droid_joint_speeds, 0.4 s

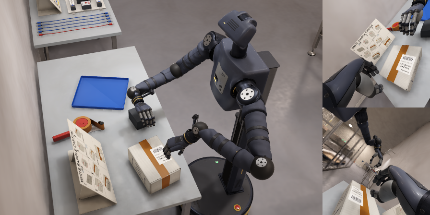R joints 29 24 -34 76 120 -78 -90, 464 -31 226, -14 73 -67, -13 66 74, 19, tips 15 30 124, 21 64 125, 4 63 125, -12 64 122, -28 66 110. L joints 60 76 -77 139 45 -60 54, 411 228 287, 0 0 -100, -95 31 0, 33, tips 15 -23 124, 21 -71 125, 4 -71 125, -12 -71 121, -27 -73 109. Torso joints 838. Base. Camera 758 1208 1648, -19 -68 -71, -97 25 2

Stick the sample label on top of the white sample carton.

[0.02, 0.11, 0.08, 0.10, 0.06, -0.06, 0.10, 0.28, 0.000, -0.045, 0.000, 0.000, 0.044, 0.000, 0.002, 0.045, 0.000, 0.000, 0.045, 0.000, 0.003, 0.038, -0.002, 0.03, 0.32, 0.06, 0.01, 0.27, 0.20, -0.26, 0.17, 0.000, 0.041, 0.000, 0.000, -0.039, 0.000, 0.000, -0.040, 0.001, 0.000, -0.039, 0.000, -0.003, -0.039, -0.005, 0.000, 0.000, 0.000, 0.000]
